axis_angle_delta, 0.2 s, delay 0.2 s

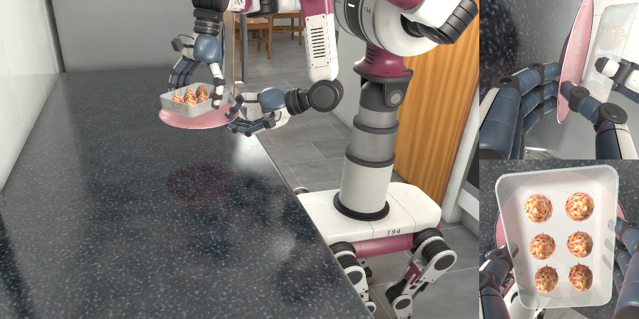R 622 140 1066, 20 16 -97, 64 -77 0, 101, tips 0 -57 146, 23 61 147, 0 61 147, -23 61 147. L 542 179 1019, 81 -47 -36, 32 -18 93, 0, tips 0 9 144, 23 -6 145, 0 -6 145, -23 -6 145. Camera 742 1092 1417, -20 -85 -48, -97 23 1

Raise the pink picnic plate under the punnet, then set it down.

right position: -0.4 -0.3 -1.2; rotation: -0.70 0.71 -0.12 1.3; gripper: 8.6; thumb: 0.0 3.1 -0.2; index: 0.0 -1.9 0.2; middle: 0.0 -1.7 0.2; ring: 0.0 -1.5 0.1
left position: 0.0 -0.1 0.0; rotation: -0.49 -0.87 0.00 8.0; thumb: 0.0 -2.5 -1.5; index: 0.0 1.0 -0.4; middle: 0.0 1.0 -0.4; ring: 0.0 1.0 -0.4
